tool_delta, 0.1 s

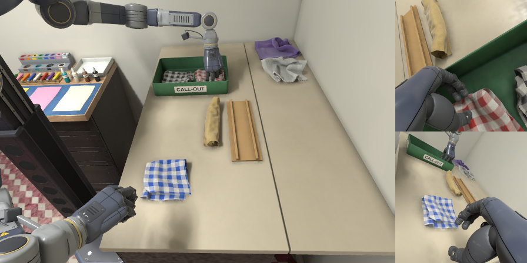R -214 518 281, 13 93 34, 55 -35 76, 38, tips 15 20 124, 24 73 126, 7 73 125, -10 40 66, -21 39 60. L 11 594 957, -3 95 30, -9 -30 95, 22, tips 15 -28 124, 24 -66 125, 6 -66 125, -10 -41 65, -22 -39 60. Base. Camera 641, -5 70 72, 100 7 0

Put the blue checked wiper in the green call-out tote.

R500500500500500500501t500500500m500500500r500500500l500500500 L500499495502500500499t500501500i500500500m500500500r500500500l501500499
